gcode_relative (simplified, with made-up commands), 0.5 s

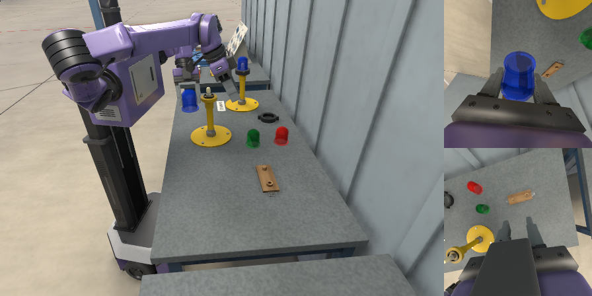R 517 -159 1103, 41 8 -91, 19 -98 0, 36. L 323 -45 1018, 17 -38 -91, 91 42 0, 60. Base. Camera 644 -917 1418, -18 81 -56, 98 21 -3

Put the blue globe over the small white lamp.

T2 G91 G1 X19.2 Y105.3 Z48.6 A-0.3 B0.4 C-2.9 S51.0
